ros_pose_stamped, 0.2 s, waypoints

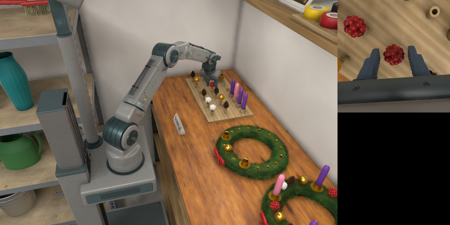R 622 457 66, 26 22 -94, 65 -76 0, 45. Base. Camera 84 -814 909, 16 78 -61, 97 -22 -2
pose: {position: {x: 0.6221, y: 0.4572, z: 0.0656}, orientation: {x: -0.924, y: -0.343, z: -0.161, w: 0.060}}
gripper: {position: 0.0452}
base: {forward: 0.0000, left: 0.0000, turn_left: 0.000}

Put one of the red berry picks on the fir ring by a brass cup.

pose: {position: {x: 0.6222, y: 0.4572, z: 0.0656}, orientation: {x: -0.924, y: -0.343, z: -0.161, w: 0.060}}
gripper: {position: 0.0306}
base: {forward: -0.0001, left: 0.0000, turn_left: 0.000}
